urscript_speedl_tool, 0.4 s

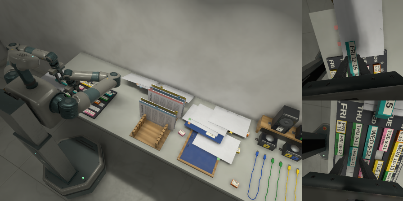R -602 1337 1119, 0 100 0, 47 0 88, 54. L -761 1299 1275, 0 100 0, 48 0 88, 35. Base. Camera 1387, 1 77 63, 100 -2 0

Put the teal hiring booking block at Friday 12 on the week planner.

speedl(in_tool([-0.151, 0.027, -0.067, 0.00, 0.00, 0.00]), a=5) # right
rq_move(148) # right
speedl(in_tool([-0.151, -0.022, 0.002, 0.00, 0.00, 0.00]), a=5) # left
rq_move(205) # left
set_base([0.000, 0.000, 0.000])
